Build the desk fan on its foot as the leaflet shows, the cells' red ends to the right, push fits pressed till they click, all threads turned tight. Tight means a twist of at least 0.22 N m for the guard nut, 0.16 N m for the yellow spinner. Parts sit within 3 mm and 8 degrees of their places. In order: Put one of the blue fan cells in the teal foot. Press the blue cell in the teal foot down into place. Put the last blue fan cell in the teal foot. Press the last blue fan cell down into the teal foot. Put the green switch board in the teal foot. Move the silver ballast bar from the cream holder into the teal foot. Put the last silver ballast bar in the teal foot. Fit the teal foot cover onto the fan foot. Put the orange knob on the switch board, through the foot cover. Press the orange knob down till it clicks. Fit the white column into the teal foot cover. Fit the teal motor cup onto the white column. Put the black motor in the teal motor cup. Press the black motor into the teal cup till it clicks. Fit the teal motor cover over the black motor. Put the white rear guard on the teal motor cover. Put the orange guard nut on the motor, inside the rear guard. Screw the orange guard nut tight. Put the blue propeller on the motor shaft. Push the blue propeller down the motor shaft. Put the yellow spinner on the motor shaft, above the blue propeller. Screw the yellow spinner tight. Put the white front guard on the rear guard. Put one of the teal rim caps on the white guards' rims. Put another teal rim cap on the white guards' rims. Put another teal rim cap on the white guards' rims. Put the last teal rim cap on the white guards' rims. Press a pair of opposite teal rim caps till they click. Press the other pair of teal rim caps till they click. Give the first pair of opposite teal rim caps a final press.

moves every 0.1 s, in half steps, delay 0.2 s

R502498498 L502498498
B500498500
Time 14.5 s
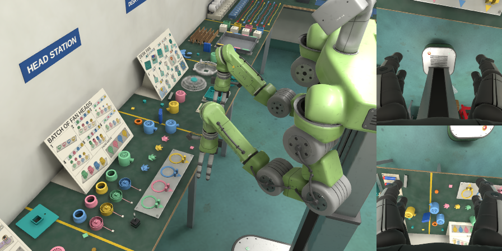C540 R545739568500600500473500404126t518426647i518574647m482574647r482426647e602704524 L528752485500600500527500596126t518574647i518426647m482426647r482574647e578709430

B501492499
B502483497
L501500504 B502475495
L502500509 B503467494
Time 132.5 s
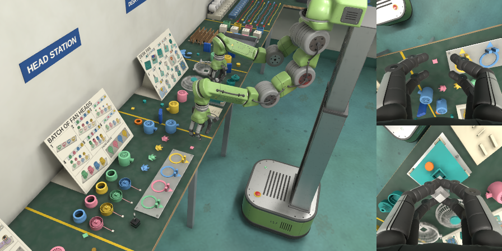C540 R551775676500600500410501456000t519498646i518508646m482509645r482493645e626728669 L522769549500600500439500421038t518527646i518473647m482473646r482527646e596722566

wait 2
R507508495500502500500
R511516488500504500500
R510516492
R507514497
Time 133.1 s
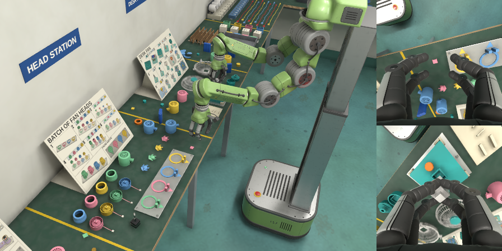C540 R551776675500600500410500457000t519498646i518508646m482509645r482493645e627729669 L522769549500600500439500421038t518527646i518473647m482473646r482527646e596722566

R502512500
R502510500
hold
hold
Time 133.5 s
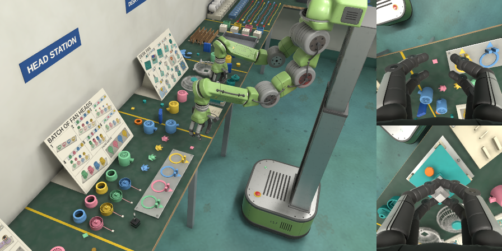C540 R552780674500600500409501458000t519498646i518508646m482509645r482493645e628730668 L523768549500600500439500421038t518527646i518473647m482473646r482527646e596722566

hold
R502506500t498517490i501473484m501475486r501525485
R502514500i501473484m501475486r501525485
R502520500i501473485m501475486r501524486
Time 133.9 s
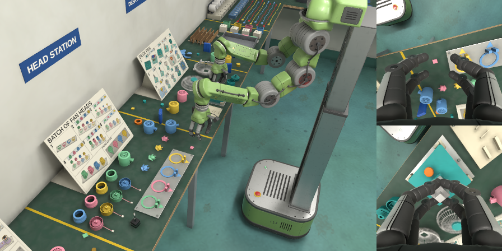C540 R552781674500600500409500458000t519498646i518508646m482509645r482493645e628730668 L522769549500600500439500421038t518527646i518473647m482473646r482527646e596722566

R504524501i501473485m501475486r501524486
R506532501t498518489i501471483m501473484r501526484
R506540501t499522486i500468480m500470482r500529482
R504540501t499525484i500466477m500468480r500533479
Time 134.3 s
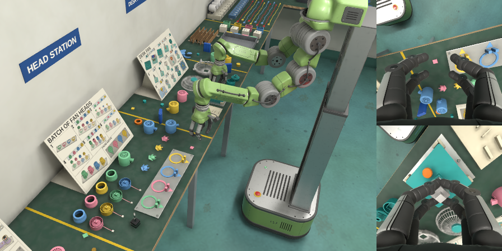C540 R552783674499600501409500458000t519498646i518507646m482509645r482493645e628730668 L523768549500600500439500421038t518527646i518473647m482473646r482527646e596722566

R504536503t499526483i500465476m500467479r500535477 L495502503500500500500
R504520503
R504504501
R504494501
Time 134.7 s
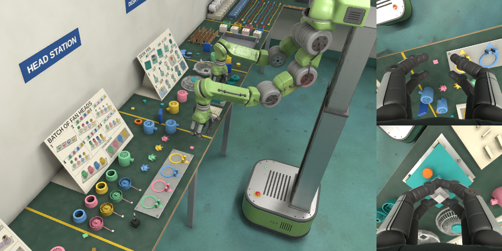C540 R552783674499600500409499458000t520498645i518507645m482508644r482492645e628730668 L524768549499600500439500421038t518527646i518473647m482473646r482527646e596722566

R504486501
R504486501
hold
hold
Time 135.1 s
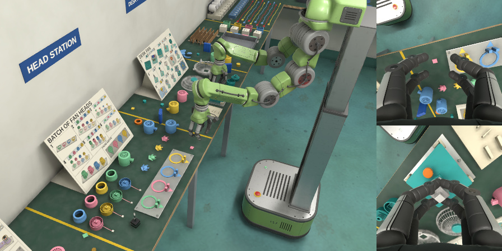C540 R552782674500600500409500458000t520498645i518507645m482509645r482492645e628730668 L522769549500600500439500421038t518527646i518473647m482473646r482527646e596722565

hold
R502494500
R502496500
R502500500
R504504501t499517491i500475486m500476487r500524487
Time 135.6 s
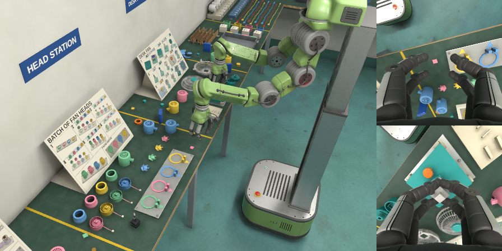C540 R552782674500600500409500458000t520498645i518507646m482509645r482493645e629730668 L523768549500600500439500421038t518527646i518473647m482473646r482527646e596722565

Rt500504499i500493498m500494498r500506498
Rt500499500i500501500m500501500r500499500
Rt500499499i500501500m500501500
Rt500499499i500501499m500501499r500499499
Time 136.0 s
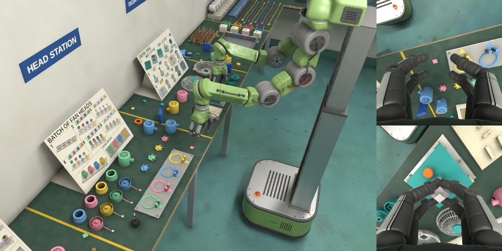C540 R552783674500600500409500458000t520497646i518507646m482509645r482492645e629730668 L523768549500600500439500421038t518527646i518473647m482473646r482527646e596722565

Rt500499499i500502499m500502499r500498499
Rt499491500i500507500m500507500r500493500
Rt498483500i500514500m500515501r500486501
Rt498484500
Rt499492501i500506501m500506501r500494501
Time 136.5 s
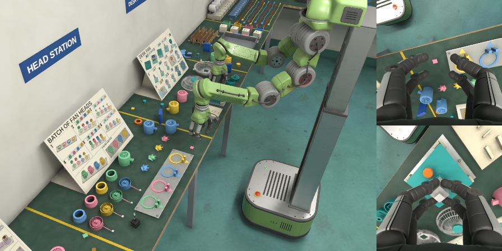C540 R552783674500600500409500458003t520492646i518511646m482513645r482488645e629730668 L522768549500600500439500421038t518527646i518473647m482473646r482527646e596722565

Rt500499501m500499501r500500501
Rm500496500r500502500
Ri500499500m500497500
Rr500501500
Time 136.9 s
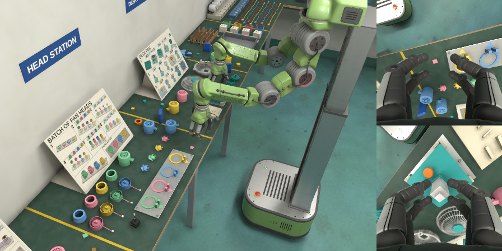C540 R552783674500600500409500458027t518478647i518522647m482523647r482478647e629730668 L523768549500600500439500421038t518527646i518473647m482473646r482527646e596722565

hold
R502492500
R502474500
R504452503500504500500
R507428507500514500500
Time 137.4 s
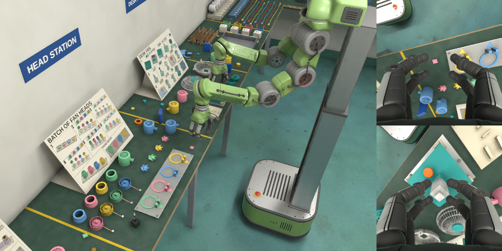C540 R552781674500600500409500458026t518479647i518521647m482521646r482479647e629730668 L523768549500600500439500421038t518527646i518473647m482473646r482527646e596722565

R514418519500528500500t500496500i500503500m500504500r500496500
R532436543498542500500t500491500i500509500m500509500r500491500
R548460567498550500500t500487500i500513500m500514500r500486500
R555482580500554500500i500511500m500511500r500489500
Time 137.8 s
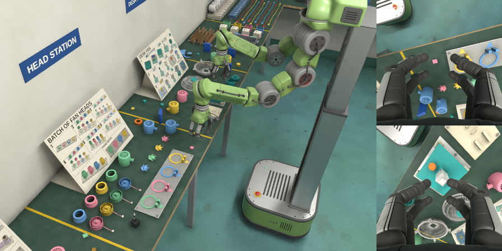C540 R554766677500600500404500472029t518477647i518522647m482523646r482477647e627728669 L522769549500600500439500421038t518527646i518473647m482473646r482527646e596722565

R558494585500556498500
R560492586500556498500
R559494583500552498500
R554514574500538498500
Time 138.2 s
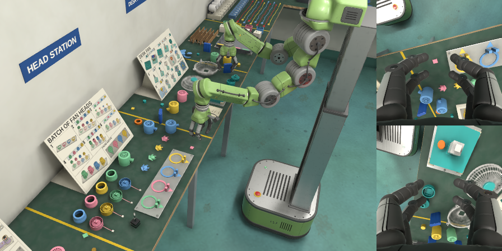C540 R566763694500600499401500513052t518466647i518534647m482534646r482466647e634729674 L523768549500600500439500421038t518527646i518473647m482473646r482527646e596722565

R545544560500524498500
R527574540502512500500
R512590521
R507588507
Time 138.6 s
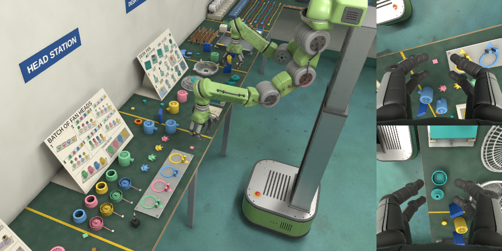C540 R577769709500600499407500538053t518465647i518535647m482535646r482465647e642730678 L523768549500600500439500421038t518527646i518473647m482473646r482527646e596722565

R504576501
R502556498
R502540498
R502520498
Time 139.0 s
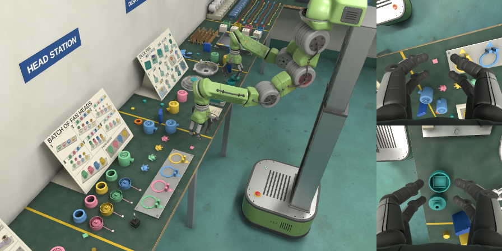C540 R577787711500600500408500539053t518465647i518535647m482535646r482465647e646736677 L522768549500600500439500421038t518527646i518473647m482473646r482527646e596722565

hold
Re498484502
hold
R502504500
R502520502
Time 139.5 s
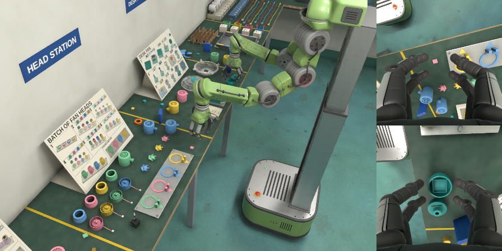C540 R577791711500600500408500538053t518465647i518535647m482535646r482465647e647736677 L523768549500600500439500421038t518527646i518473647m482473646r482527646e596722565

R502534502
R502532502
R500522500
R502512500
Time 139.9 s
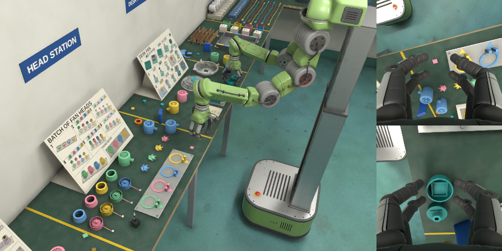C540 R577796711500600500408500538053t518465647i518535647m482535646r482465647e647737677 L523768549500600500439500421038t518527646i518473647m482473646r482527646e596722565

hold
hold
Rt500504500i500496500m500496500r500504500
Rt500505500i500495500m500495500r500505500
Rt500506500i500495500r500505500
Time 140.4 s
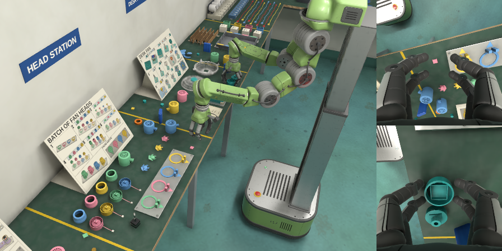C540 R577799711500600500408500538053t518465647i518535647m482535646r482465647e647737677 L523768549500600500439500421038t518527646i518473647m482473646r482527646e596722565

Rt500506500i500494500m500495500r500505500
Rt500506500i500494500m500495500r500505500
Rt500506500i500494500m500495500r500505500
Rt500501500i500499500m500501500r500505500
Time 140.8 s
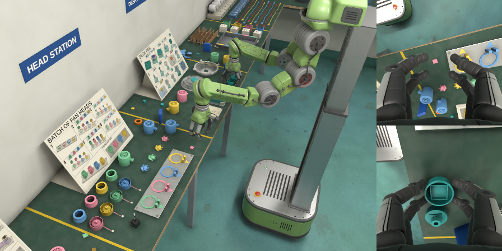C540 R577798711500600500408500538042t518472647i518530647m482530646r482470647e647737677 L523768549500600500439500421038t518527646i518473647m482473646r482527646e596722565

Rt500509497i500487496m500489497r500512497
Rt500520492i500472489m500473490r500526490
Rt500529487i500459480m500459481r500538481
Ri500459480r500538481
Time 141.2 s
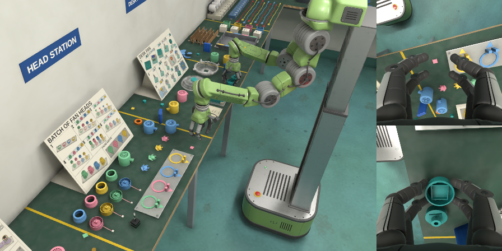C540 R577798711500600500408500538036t519475647i518527647m482528646r482474647e647737677 L523768549500600500439500421038t518527646i518473647m482473646r482527646e596722565

Ri500461481r500537482
Rt499520492i500470488m500471489r500528489
Rt499519493i500471489m500472490r500527490
hold
R502492500
R502476500
R502456498
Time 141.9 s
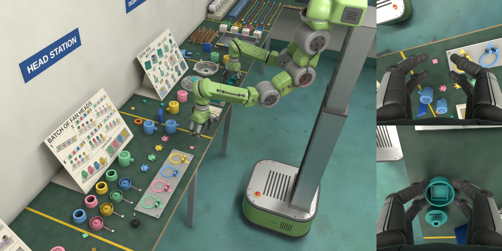C540 R577798711500600500408500538033t519476646i518526646m482526646r482475646e647737677 L523768549500600500439500421038t518527646i518473647m482473646r482527646e596722565

R500432498500498500500
R497414495t499521492i500468487m500469488r500530488
R493408486t499524490i500464484m500465485r500534485
R483408474498498498500t499527488i500461481m500462482r500537482
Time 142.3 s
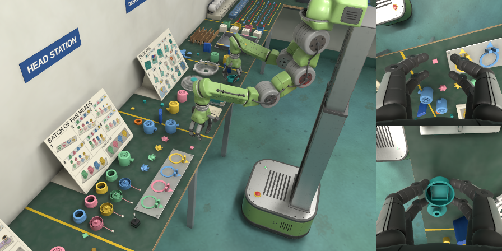C540 R577789711499600500407499538033t519476646i518526646m482526646r482475646e646736677 L523768549500600500439500421038t518527646i518473647m482473646r482527646e596722565

R470422457i500460481r500538482
R457440440
R449462429500498500500
R446476422t499523491i501465485m501467486r501533486
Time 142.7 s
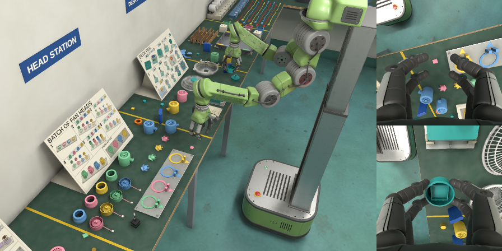C540 R574772707500600500407500537033t519476646i518526646m482526646r482475646e641733677 L523768549500600500439500421038t518527646i518473647m482473646r482527646e596722565

R447484420498498500500t499519493i501470488m501471489r501528489
R448490424i501470488m501471489r501528489
R456500436500498502500t499523491i501466485m501467486r501532486
R467512451t499525489i501462482m501464483r501536483
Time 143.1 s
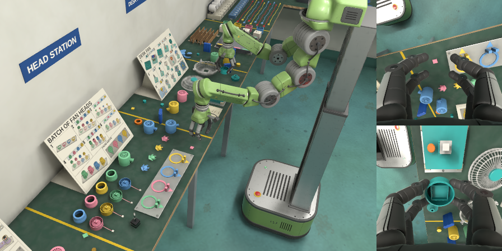C540 R561764688500600500407500536033t519476646i518526646m482526646r482475646e632729673 L523768549500600500439500421038t518527646i518473647m482473646r482527646e596722566

R483522472t499527488i501460481m501461482r501538482
R498526491i501460481m501462482r501538482
R502514500i501461482m501462483r501537483
Rt499520493i501470488m501471489r501528489
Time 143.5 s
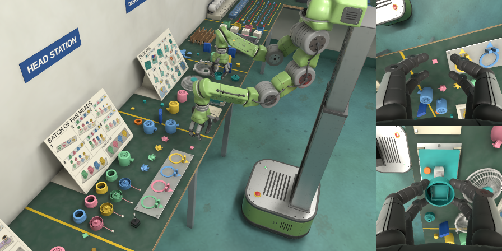C540 R553767677500600500406500535033t519476646i518526646m482526646r482475646e626728670 L522769549500600500439500421038t518527646i518473647m482473646r482527646e596722566

Rt499519493i501471489m501472490r501527489
R504500501i501471489m501472490r501527489
R503502496i501471489m501472490r501527489
R500510488
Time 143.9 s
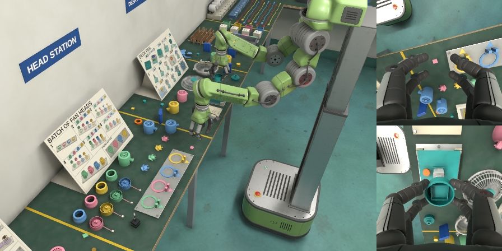C540 R553769677500600500406500535033t519476646i518526646m482526646r482475646e627728670 L523768549500600500439500421038t518527646i518473647m482473646r482527646e596722565

R498518481
R500518490
R502514498
R502512500
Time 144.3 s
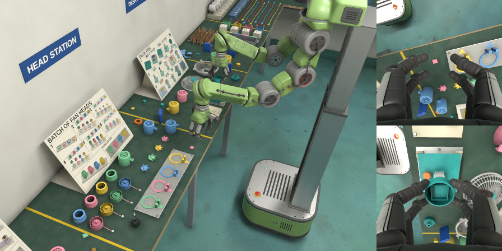C540 R552772675500600500406500535033t519476646i518526646m482526646r482475646e627729669 L523768549500600500439500421038t518527646i518473647m482473646r482527646e596722565

R502510500
hold
hold
R504498501
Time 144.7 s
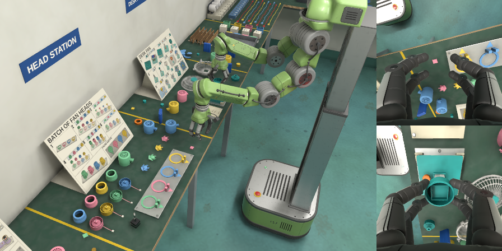C540 R552775674500600500406500535033t519476646i518526646m482526646r482475646e627729668 L523768549500600500439500421038t518527646i518473647m482473646r482527646e596722566

hold
R502502502i501471488m501472489r501527489
R502514502i501471488m501472489r501527489
R504524501i501471488m501472489r501527489
